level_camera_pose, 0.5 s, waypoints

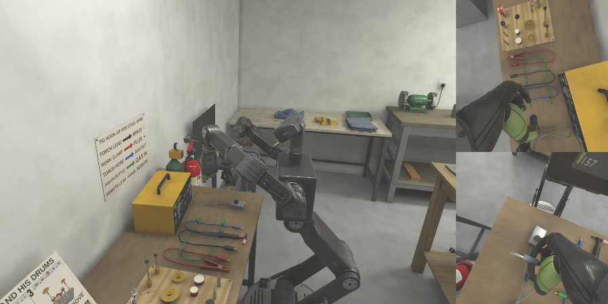R -8 806 1513, -46 78 42, 76 59 -26, 2, tips 18 34 106, 19 58 108, 7 45 62, -10 43 56, -22 42 50. L -114 637 1280, -23 76 61, -13 -65 75, 15, tips 17 -26 106, 17 -68 108, 6 -43 74, -10 -40 66, -21 -39 60. Base. Camera 947, 0 38 92, 100 -1 0
R498701628454578542576559474002t500500500i500500500m500500500r500500500l500500500 L472659570477576561487435575015t500500500i500500500m500500500r500500500l500500500 B500500500

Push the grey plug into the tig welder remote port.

R488704624448585508583547530000t501508496i502489494 L471668565438570534447430548015m500500501
